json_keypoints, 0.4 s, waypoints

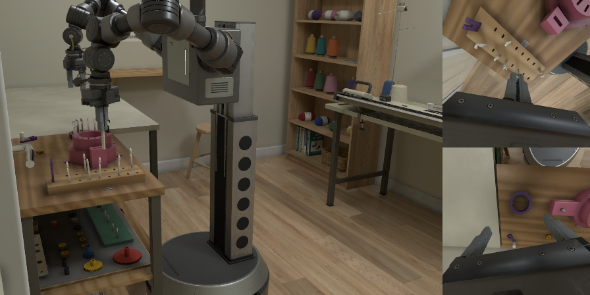R 457 -328 220, 0 0 -100, -24 97 0, 110. L 493 254 184, 0 0 -100, -90 -44 0, 3. Base. Camera 807 1631 531, -45 -85 -29, -88 47 2
{"right": {"points": [457.0, -327.5, 340.1, 472.6, -391.0, 220.3, 442.1, -264.7, 219.8]}, "left": {"points": [492.1, 253.7, 304.4, 482.3, 248.8, 184.4, 503.1, 258.9, 184.5]}, "base": [0.0, 0.0, 0.000]}

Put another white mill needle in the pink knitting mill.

{"right": {"points": [457.6, -328.4, 339.4, 473.1, -391.8, 219.6, 442.6, -265.5, 219.2]}, "left": {"points": [507.1, 166.5, 310.6, 502.8, 157.5, 190.6, 512.4, 175.0, 190.6]}, "base": [0.2, 0.0, 0.000]}
